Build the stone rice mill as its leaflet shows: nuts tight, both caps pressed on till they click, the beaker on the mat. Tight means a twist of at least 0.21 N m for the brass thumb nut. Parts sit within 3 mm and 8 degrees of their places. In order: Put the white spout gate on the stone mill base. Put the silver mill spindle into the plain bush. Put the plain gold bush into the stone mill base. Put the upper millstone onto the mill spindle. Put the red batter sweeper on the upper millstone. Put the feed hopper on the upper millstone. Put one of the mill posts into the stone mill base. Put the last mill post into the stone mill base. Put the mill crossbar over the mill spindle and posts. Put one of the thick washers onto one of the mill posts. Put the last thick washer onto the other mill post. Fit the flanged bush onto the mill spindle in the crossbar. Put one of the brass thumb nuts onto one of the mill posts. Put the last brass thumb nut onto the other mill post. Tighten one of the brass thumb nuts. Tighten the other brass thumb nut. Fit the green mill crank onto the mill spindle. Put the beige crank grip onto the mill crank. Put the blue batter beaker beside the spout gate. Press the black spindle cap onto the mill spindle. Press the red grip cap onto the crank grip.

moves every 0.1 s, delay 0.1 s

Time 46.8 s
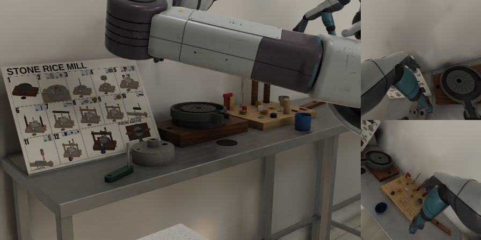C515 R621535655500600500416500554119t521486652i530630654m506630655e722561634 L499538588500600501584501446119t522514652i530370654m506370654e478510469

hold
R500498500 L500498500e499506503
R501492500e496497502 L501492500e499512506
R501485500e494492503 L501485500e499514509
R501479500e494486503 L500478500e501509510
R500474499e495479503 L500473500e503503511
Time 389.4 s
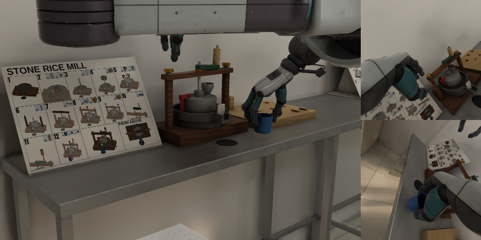C515 R564588593492597523406500467049t521523653i533593654m509592654e704525627 L494530566497590543524542412040t522472653i534411655m509412654e465501410

R458499467500496501500e444518510
R464500472500497500500
R472503478500497500500
R480505484
R488510493500498501500
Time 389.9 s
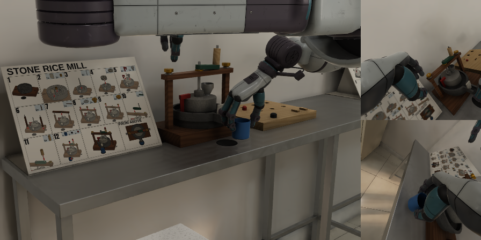C515 R546589579490597522408500461049t521523653i533593654m509592654e677534632 L494530566497590543524542412040t522472653i534411655m509412654e465501410

R492514501
R491512511
R487506516
R486502518
R489501514e494494502
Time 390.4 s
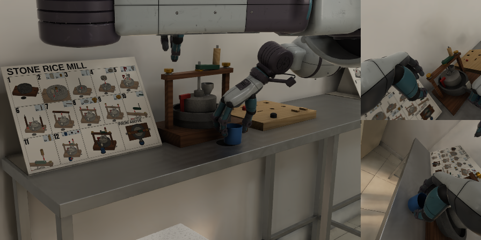C515 R540594582489597522408499460049t521523653i533593654m509592654e672537632 L494530566497590543524542412040t522472653i534411655m509412654e465501410

R493500509
R496499506
R498500503
hold
R499500501
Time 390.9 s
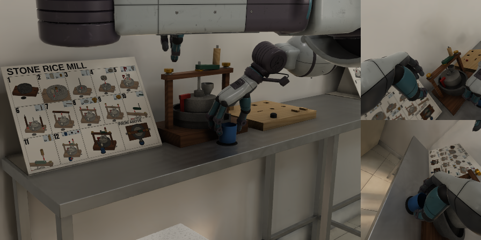C515 R537594586489597522408499460049t521523653i533593654m509592654e671535632 L494530566497590543524542412040t522472653i534411655m509412654e465501410

hold
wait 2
R500501501
R499502501500499500500
R499503500500499499500
hold
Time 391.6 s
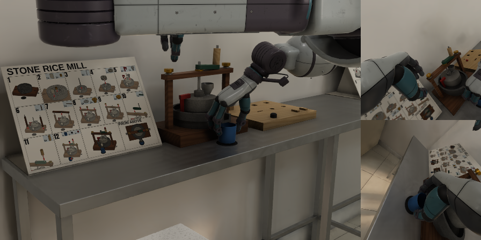C515 R537594586489597522409499460049t521523653i533593654m509592654e670535632 L494530566497590543524542412040t522472653i534411655m509412654e465501410

R500502500
R500503501
hold
R500500500
hold
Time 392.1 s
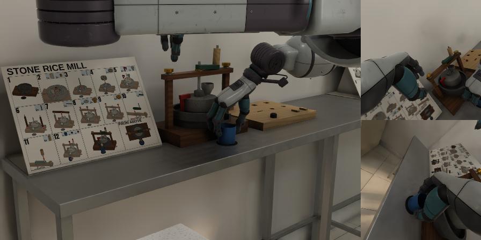C515 R536595586489597522409499459049t521523653i533593654m509592654e670535632 L494530566497590543524542412040t522472653i534411655m509412654e465501410

hold
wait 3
R500500500t501513498m499494499
R500499500t500506500i500497500m500497500
Rt500499500i500501500m501500500
Rm501500500
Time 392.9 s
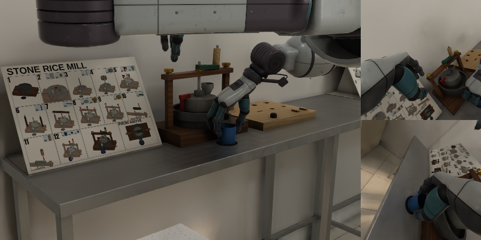C515 R536595586490597522409500459050t521522653i533593654m509593655e670535632 L494530566497590543524542412040t522472653i534411655m509412654e465501410

Ri500501500m500501500
Rt500500499i500501500
R500499500t500499500i500502500m500502500
R501498500t500494500i500506500m500507499
R503491497t500491500i500509500m500511499
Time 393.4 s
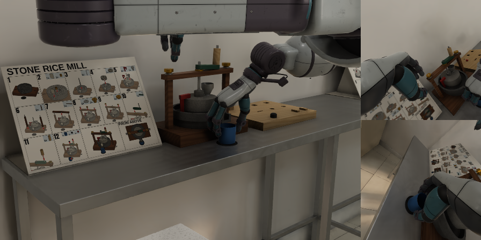C515 R536594586490597522409500459055t521520653i534595654m509595655e670535632 L494530566497590543524542412040t522472653i534411655m509412654e465501410

R505483494t500490500i500510500m500511500
R509477488
R513477484t500497500
R515480482
R514483483
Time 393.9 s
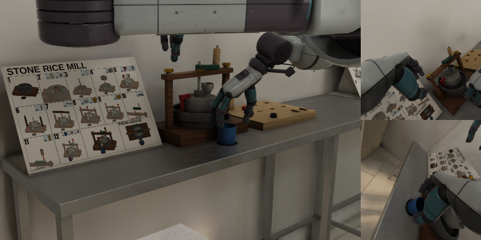C515 R541586581489597522409499459076t521510653i534606654m510606654e672533633 L494530566498590543524542412040t522472653i534411655m509412654e465501410

R509490489
R503496496500500500500
hold
hold
hold
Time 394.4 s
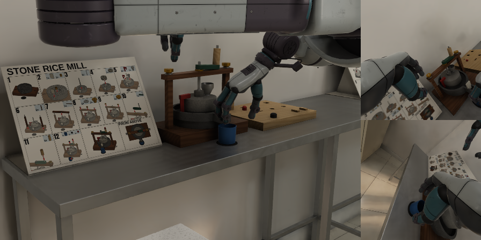C515 R544582578489597522409499459076t521510653i534606654m510607654e673531633 L494530566497590543524542412040t522472653i534411655m509412654e465501410

R512500503499502500500t500505500i500496500m499496500
R524500508498505500500t500509500i500492500m499493500e529494497
R532501520496508500500t500512500i500489500m500490500e545490495
R533500533495510500500t500512500i500489500m500489500e551487492
R532501545494511500500t500510500i500489500m500489500e553486489
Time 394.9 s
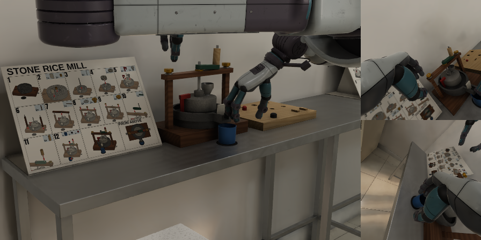C515 R553582583491598520406498466058t521519653i534597654m509599655e683529632 L494530566498590543524542413040t522472653i534411655m509412654e465501410

R529501551494511500500t500509500i500495500m500489500e550484488
R527502553495511500500t500501500i500499500m500499499e545484488
R527501554495511500500t500497500i500500501m500499500e540484487
R528502554495511500500t500499500i500496500m500498500e536485487
R528501554494512500500t500499500i500499500m500500501e532486487
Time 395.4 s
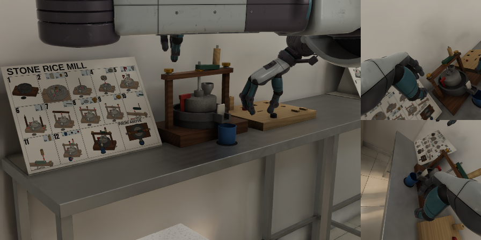C515 R567583608494599511401496485044t521525653i534590655m509590654e707522626 L494530566498590543524542413040t522472653i534411655m509412654e465501410

R528502554494512500500t501506499i500498499m500498499e528489487
R527501553495511500500t500501500i500499500m500499500e524489488
R525502549496510500500t500503500i500498500m500498500e520491490
R522501543496509500500t500503500m500498500e514491493
R517505533497507500500t501509499i500496499m500495499e509496495
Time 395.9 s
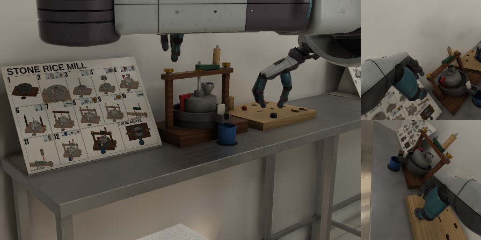C515 R580584633495600503400495504038t521528653i534587654m509587654e721516620 L494530566498590543524542412040t522472653i534411655m509412654e465500410

R511509523498505500500t500501500i500499500m500499500
R506515511t500501500i500499500m500499500
R502515504t499496501i500502501m500502501
R500511500
R499507499
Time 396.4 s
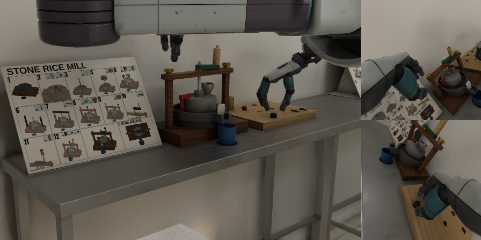C515 R584589642495600500401495510034t522531653i534586655m509585654e723516619 L494530566497590543524542412040t522472653i534411655m509412654e465501410

Rm500501500
R500502500
hold
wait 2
R499505499t500504500i500496500m500496500
R499510499t500505500i500494500m500495500
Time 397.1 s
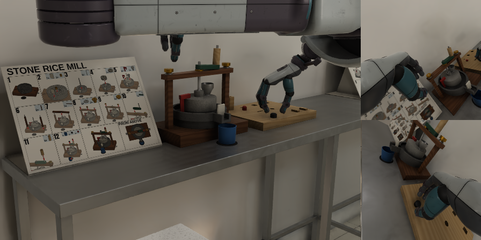C515 R584590641495600501401495510036t521530653i534586655m509586655e723516619 L494530566497590543524542412040t522472653i534411655m509412654e465501410

R499511500t500505500i500494500m500495500
R500507501t500505500i500494500m500495500
R500504501t500504500i500494500m500495500
Rt500504500i500494500m500495500
Rt500504500i500494500m500495500
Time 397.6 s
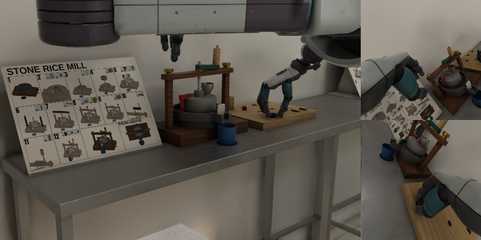C515 R584594641495600500401495510021t522536653i534577655m509578655e722518619 L494530566497590543524542412040t522472653i534411655m509412654e465501410

Rt500505500i500494500m500495500
Rt500500499i500499500m500494500
R500501500t500506498i499496498m500498498
Rt501517495i498492497m499494497
Rt503526492i498488496m499491495
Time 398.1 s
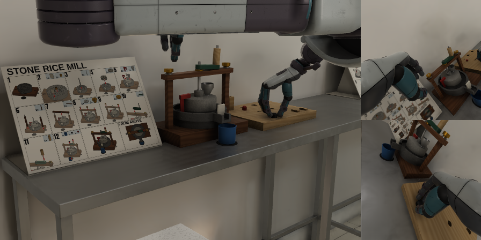C515 R584594641495600500401495510016t521537653i534573655m509574655e722518619 L494530566497590543524542412040t522472653i534411655m509412654e465501410

Rt503527491i498488496m499490495
Ri498487495m500489495
Rm500488495
hold
hold
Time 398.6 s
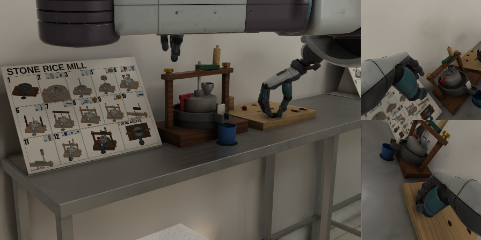C515 R584594641495600500401495510013t521540653i534572655m509574654e722518619 L494530566497590543524542412040t522472653i534411655m509412654e465501410

R499490499500501500500
R496479496
R487471490500501500500
R478470482500501500500
R470468476500502500500
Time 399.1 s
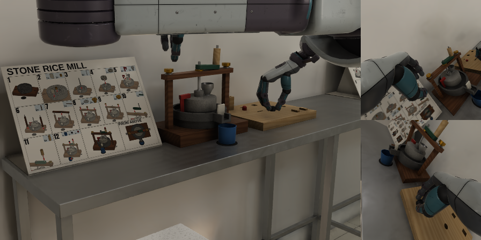C515 R581586639495600501401495512013t521540653i534572655m509574654e722517619 L494530566497590543524542412040t522472653i534411655m509412654e465501410

R467465473500503500500e475497514
R465464473500503500500
R465464473500503500500
R465464472500503500500
R466465472
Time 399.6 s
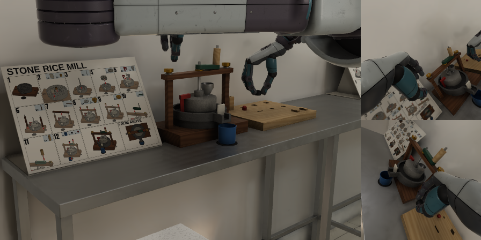C515 R564569626495600501402495517013t521540653i534572655m509574654e710516626 L494530566497590543524542412040t522472653i534411655m509412654e465501410

R466465473500502500500e461493516
R466464473500503500500
R465464473500503500500
R465464473500503500500
R462466478500503500500
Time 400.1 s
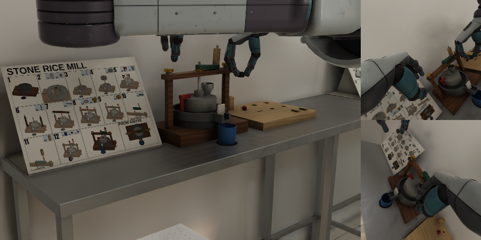C515 R548551612495600501402495521013t521540653i534572655m509574654e690514634 L494530566497590543524542412040t522472653i534411655m509412654e465501410

R459468486500503500500
R455474497500503500500e447487507
R453479507500503500500e450487504
R457484514
R463488515500502500500
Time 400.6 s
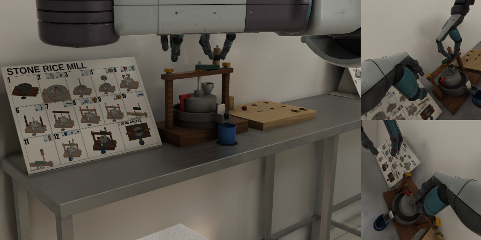C515 R526537609496600501404496526013t521540653i534572655m509574654e664508638 L494530566497590543524542412040t522472653i534411655m509412654e465501410

R472492514501502501500
R479495510
R488502506
R495508503t504525491i497487495m499488494
R499509501
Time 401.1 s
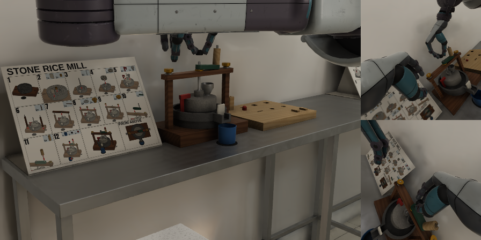C515 R515535614496600502404496528013t521540653i534572655m509574654e651507638 L494530566497590543524542412040t522472653i534411655m509412654e465500410

R500506501
R500503500
R500503500
hold
hold
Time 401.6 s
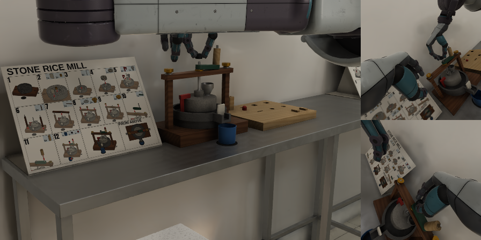C515 R514538614496600502404495528013t522540653i534572655m509574654e651509638 L494530566497590543524542412040t522472653i534411655m509412654e465500410

hold
R501501500
R501502500499500500500
R501504499498500500500
R500504499
R500504500
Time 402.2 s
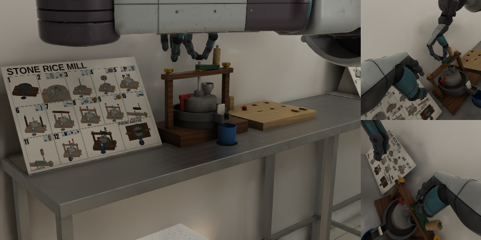C515 R515539614496600500404496528013t522540653i534572655m509574654e652510638 L494530566497590543524542412040t522472653i534411655m509412654e465500410

R500504500
R500504500
R500504500
R500504500e502497501
R500505500e502497501
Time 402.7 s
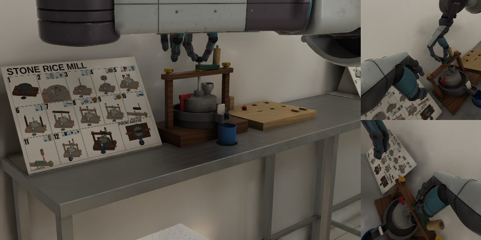C515 R515541614495600500404495528012t522540653i534572655m509573654e652511637 L494530566497590543524542412040t522472653i534411655m509412654e465500410

R500504500e500501500
R499502500e498502499
hold
hold
hold
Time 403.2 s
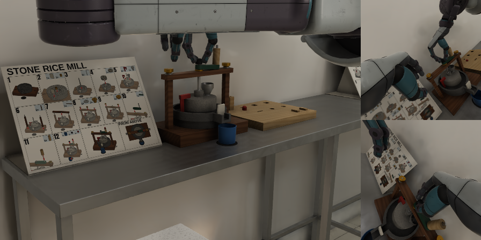C515 R515542614496600500404496528013t522540653i534572655m509573654e652510637 L494530566497590543524542412040t522472653i534411655m509412654e465500410

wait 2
R500502500
R500504500
R500505500
R500506500
R500507500
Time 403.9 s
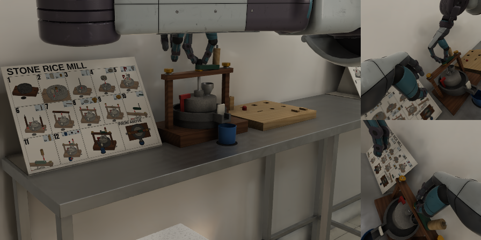C515 R515543614495600500404495528013t522540653i534572655m509573654e652511637 L494530566497590543524542412040t522472653i534411655m509412654e465500410

R499508500
R499508501
R499510501t502525491m499490496
R500511501
R499501501
hold
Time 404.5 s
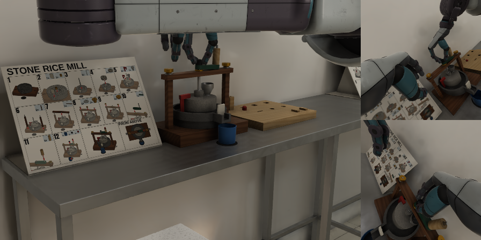C515 R515543613495600501404495528012t522540653i534572654m509573653e652511637 L495530565497590543524542413040t522472653i534411655m509412654e465500410

hold
R500502500
hold
Rm499488495
Rt502521493i498489496m500490496
R500501500t501509498i499495499m500496499
